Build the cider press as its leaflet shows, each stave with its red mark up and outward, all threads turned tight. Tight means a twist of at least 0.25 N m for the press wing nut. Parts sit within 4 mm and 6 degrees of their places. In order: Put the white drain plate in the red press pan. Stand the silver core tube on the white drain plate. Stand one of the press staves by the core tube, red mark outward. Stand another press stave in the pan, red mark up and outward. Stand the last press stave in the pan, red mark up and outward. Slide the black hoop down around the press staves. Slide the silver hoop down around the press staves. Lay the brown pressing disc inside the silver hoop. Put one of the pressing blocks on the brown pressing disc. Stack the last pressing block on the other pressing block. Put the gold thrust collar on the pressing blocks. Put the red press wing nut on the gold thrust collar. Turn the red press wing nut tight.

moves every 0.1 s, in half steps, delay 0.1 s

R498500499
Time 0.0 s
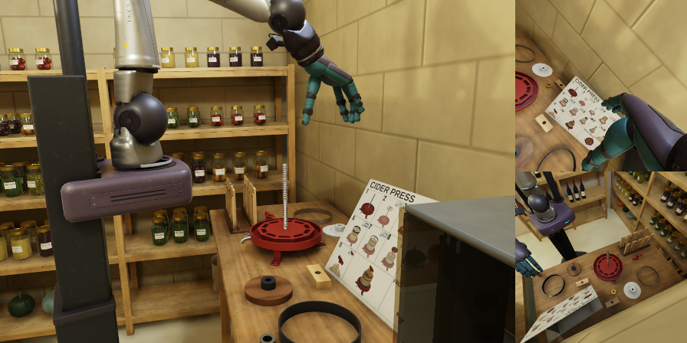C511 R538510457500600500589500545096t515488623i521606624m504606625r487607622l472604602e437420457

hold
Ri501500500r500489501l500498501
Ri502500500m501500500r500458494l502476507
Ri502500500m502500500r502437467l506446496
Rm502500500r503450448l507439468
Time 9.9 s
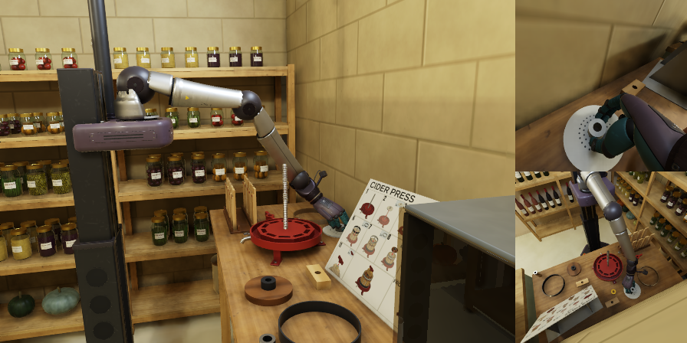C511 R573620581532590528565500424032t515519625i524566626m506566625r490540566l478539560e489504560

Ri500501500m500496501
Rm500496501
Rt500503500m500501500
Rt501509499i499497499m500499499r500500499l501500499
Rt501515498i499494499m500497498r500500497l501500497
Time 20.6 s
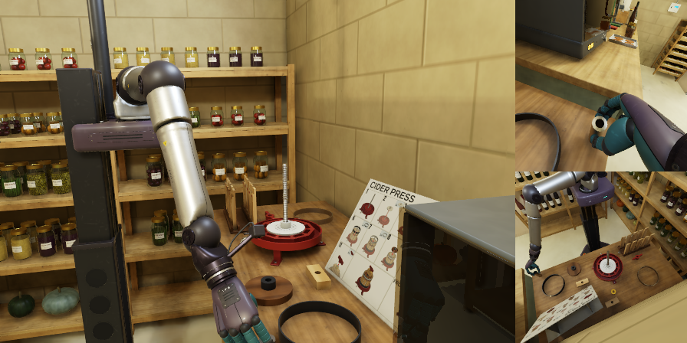C511 R499609400542591508519500402026t515526625i524566626m507567625r490540566l478539560e446488462

Rt499500500i500499500m500496501
Rt500502499i499498499m499500500
Rt500508498i499496499m500499499l500500499
Rt501514497i499494499m500497498r500500497l501500497
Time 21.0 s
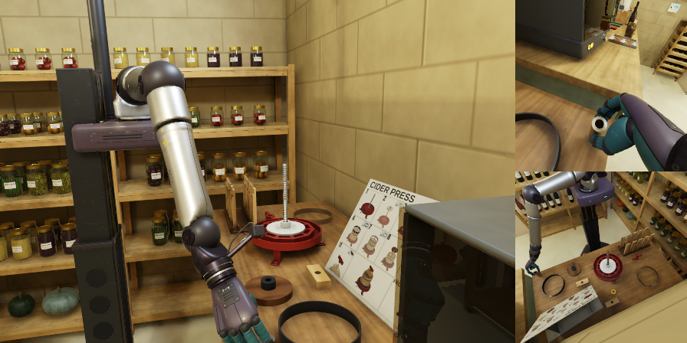C511 R499609400542591508519500402024t515526625i524565625m506566625r490540566l478539560e446488462

Rt501516496i499493498m500495498
R498494502i499492498m500494498r500500497l501501497
R498474506r500500497l501500497
R498450514500498500500t502513497l500500498
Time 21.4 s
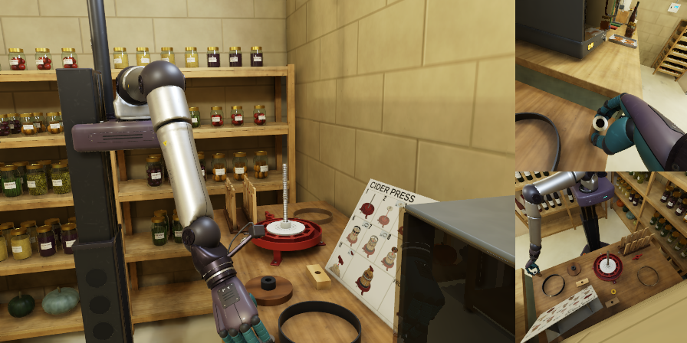C511 R499608400542591508519500402022t515528624i524564626m507566625r490540562l479540556e446487462

R495424542500494500500r500500497l500500498
R490412574500490502500e521388525
R489410604500486500500r500501497l500501498e527380537
R491414618500482500500e525386543
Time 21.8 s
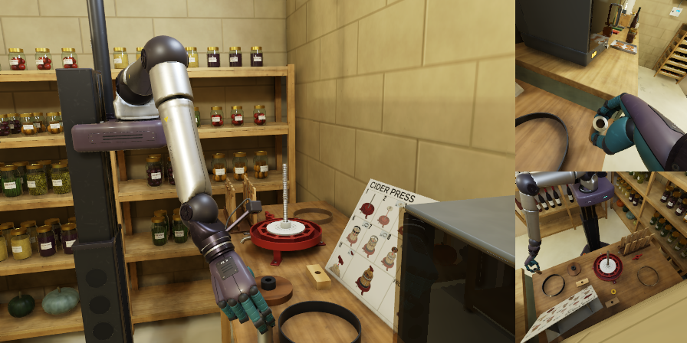C511 R498592413541591510525500403022t515528624i524564626m507566625r490540558l479540553e450469466

R494418626502480500500
R498422628502480502500r500501498l500501498
R502424632502480502500
R506428632500478500500
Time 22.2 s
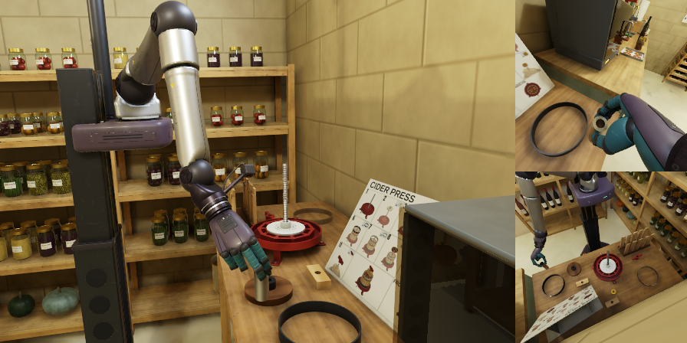C511 R498579435538591515536500407022t515528624i524564626m507566625r490541556l478541551e454451475

R510428632500478500500r499502499
R514430632500478500500
R518432633502480502500
R520434633502478502500
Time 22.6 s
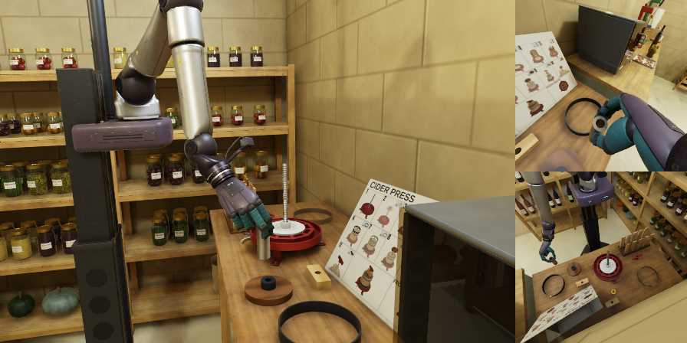C511 R501567458536591519547500412022t515528624i524564626m507566625r490543556l478541551e456437487

R522434633500478500500
R524434633500478500500
R526436633500480500500
R528436633500480500500
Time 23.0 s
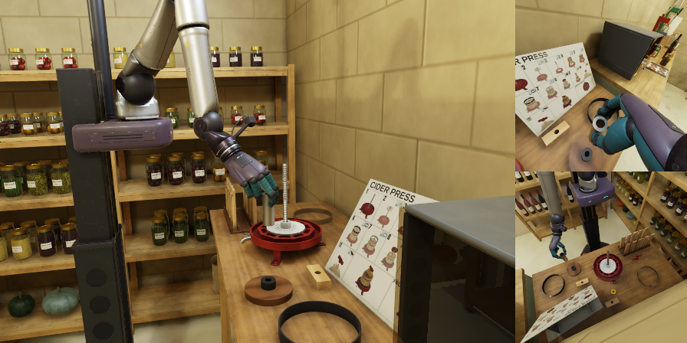C511 R505556481533592523558500418022t515528624i524564626m507566625r489543556l478541551e456425501

R528438633500480500500
R530438631500478500500
R530440631500478502500
R530440633500478502500
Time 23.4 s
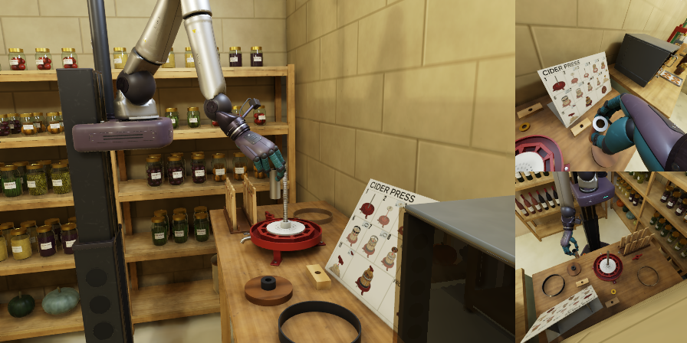C511 R510546501530592526566500425022t515528624i524564626m507566625r489543556l478541551e454416518

R528442635500478502500
R528442635500478500500
R526444635500478500500
R524446633502480500500
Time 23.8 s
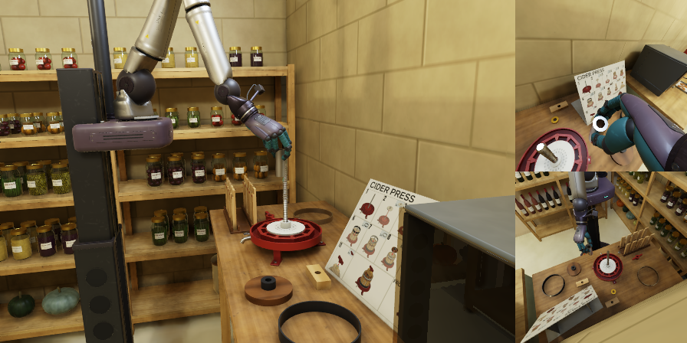C511 R516537525526592529576500435022t515528624i524564626m507566625r489543556l478541551e447409533

R520456627502480500500
R517468613500482500500t503513497m499493498
R510492576500488500500
R505512538
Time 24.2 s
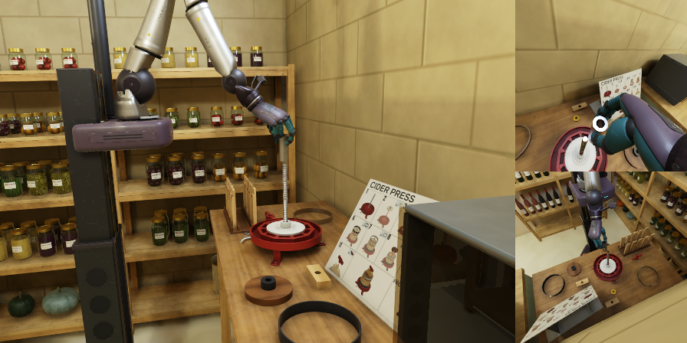C511 R519531546522592532582500443022t516528625i524564626m506565625r489543556l478541551e443406544

R500518510
hold
hold
hold
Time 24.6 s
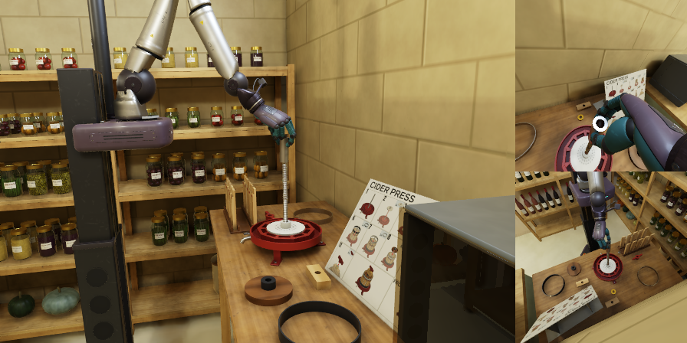C511 R519533547522592532582500443022t516528625i524564626m506565625r489543556l478541551e445408545

R498498498
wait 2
R498498496
R498498494t500513496m500494497
hold
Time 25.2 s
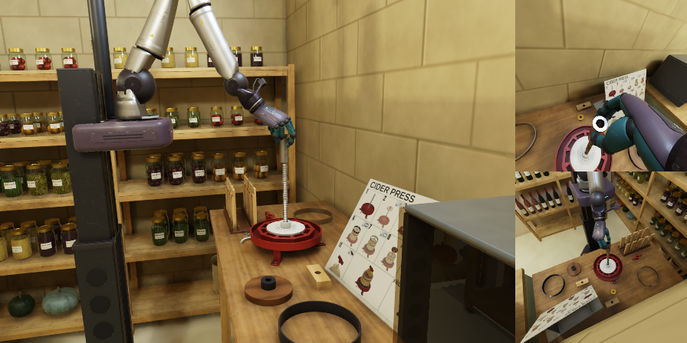C511 R519533546522592532582500443022t516528625i524564626m506565625r489543556l478541551e445408545

hold
hold
R498502500500500498500
R498506502502500496500
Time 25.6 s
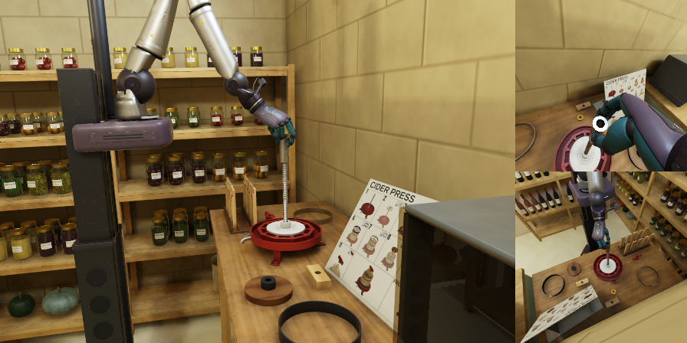C511 R519533546522592532582500443022t515528624i524564626m506565625r489543556l478541551e445408544

R496512502
R498520500
R498544498
R498568498e572546502
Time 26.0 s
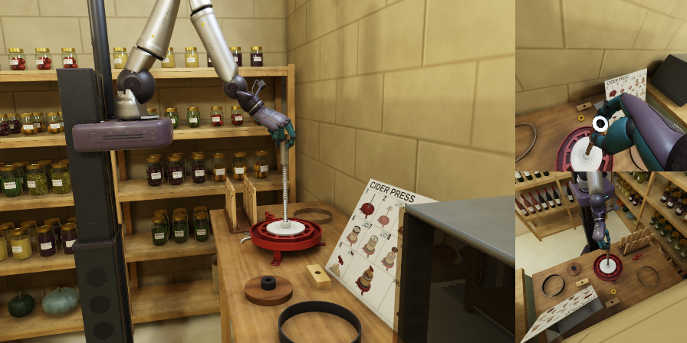C511 R519537547524591533582499443022t515528624i524564626m506565625r489543556l478541551e450410544

R496592498e592564503
R498602500e600578503
R496608500e600590501
R496610498
